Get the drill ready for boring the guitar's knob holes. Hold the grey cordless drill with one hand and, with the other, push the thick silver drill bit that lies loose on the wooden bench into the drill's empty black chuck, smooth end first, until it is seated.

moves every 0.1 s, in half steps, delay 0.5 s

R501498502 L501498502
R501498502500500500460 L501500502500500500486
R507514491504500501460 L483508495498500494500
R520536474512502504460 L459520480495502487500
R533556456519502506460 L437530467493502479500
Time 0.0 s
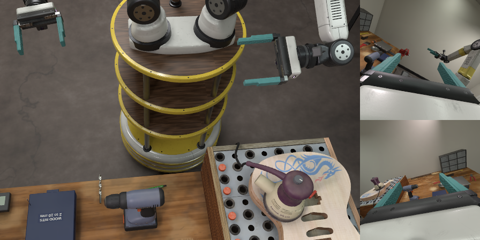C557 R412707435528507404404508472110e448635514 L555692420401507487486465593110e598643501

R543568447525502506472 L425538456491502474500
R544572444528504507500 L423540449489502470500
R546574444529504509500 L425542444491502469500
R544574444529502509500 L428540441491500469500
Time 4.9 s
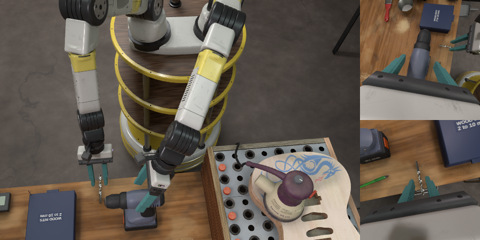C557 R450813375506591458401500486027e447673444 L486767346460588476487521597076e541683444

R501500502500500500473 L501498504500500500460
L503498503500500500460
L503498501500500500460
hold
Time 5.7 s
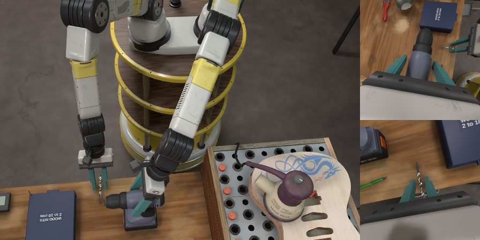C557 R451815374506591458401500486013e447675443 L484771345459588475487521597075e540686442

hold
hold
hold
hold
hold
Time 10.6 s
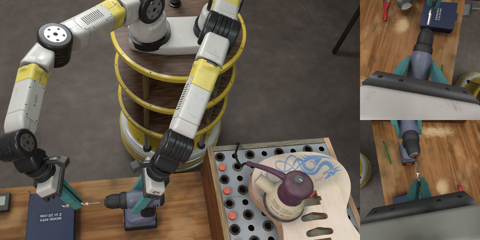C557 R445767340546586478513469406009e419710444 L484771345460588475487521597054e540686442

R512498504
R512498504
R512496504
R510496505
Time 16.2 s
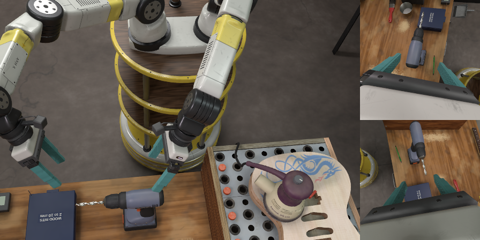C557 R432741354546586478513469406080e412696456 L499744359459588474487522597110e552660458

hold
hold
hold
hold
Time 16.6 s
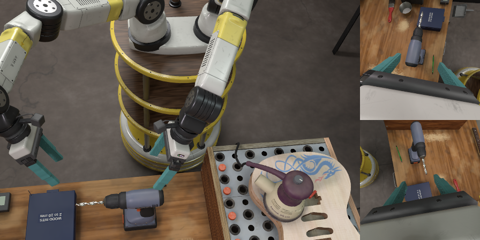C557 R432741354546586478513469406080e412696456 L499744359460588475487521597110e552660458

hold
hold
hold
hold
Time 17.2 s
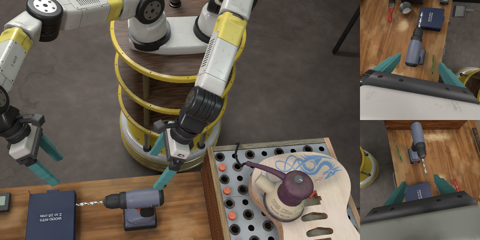C557 R432741354546586478513469406080e412696456 L499744359460588475487521597110e552660458

done
